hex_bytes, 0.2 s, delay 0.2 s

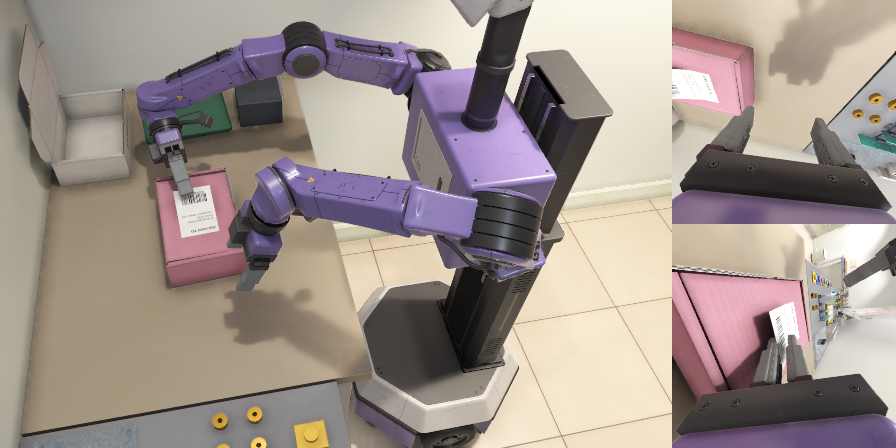R -279 948 876, 36 47 -81, 13 -88 -46, 13. L -135 879 641, -38 92 -3, 28 9 -96, 80. Base. Camera 1047, 3 77 64, 100 -4 0

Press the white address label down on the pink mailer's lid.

83F88185A9A4770818DBE80080080080080080025A800800800
